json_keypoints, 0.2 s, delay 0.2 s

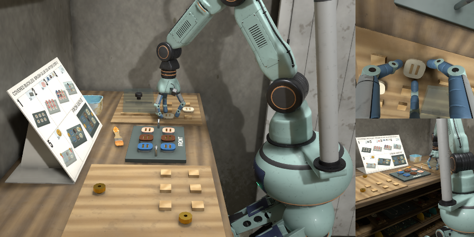R 362 -221 31, 0 -1 -100, 96 -27 0, 58, tips 0 -37 146, 32 19 146, -32 18 146. Base. Camera 361 1170 539, -3 -93 -36, -100 2 3
{"arm": {"points": [362.3, -219.7, 151.1, 324.5, -210.4, 31.0, 400.1, -231.2, 31.2], "thumb": [0.0, -37.3, 146.3], "index": [32.3, 18.8, 146.1], "middle": [-31.9, 18.3, 146.2]}, "base": [0.0, 0.0, 0.000]}

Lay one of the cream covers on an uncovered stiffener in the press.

{"arm": {"points": [362.2, -219.7, 144.1, 324.5, -210.4, 23.9, 400.2, -231.3, 24.3], "thumb": [0.0, -36.7, 146.2], "index": [32.5, 19.0, 146.1], "middle": [-32.0, 17.9, 146.1]}}
